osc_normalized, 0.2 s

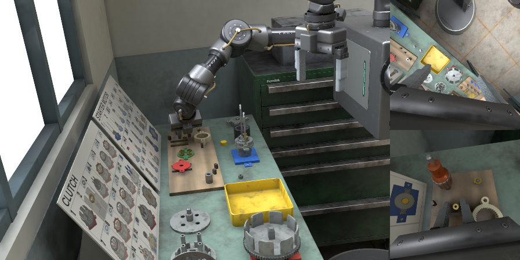R 645 -278 831, 10 -60 -79, -99 -17 0, 25. L 320 271 1160, 0 0 -100, -47 88 0, 110. Base. Camera 638 1266 1490, -2 -92 -39, -99 6 -10

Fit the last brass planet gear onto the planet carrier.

[0.001, 0.002, 0.004, -0.014, 0.002, -0.001, 1.00, 0.000, 0.000, 0.000, 0.000, 0.000, 0.000, -1.00, 0.000, 0.000, 0.000]
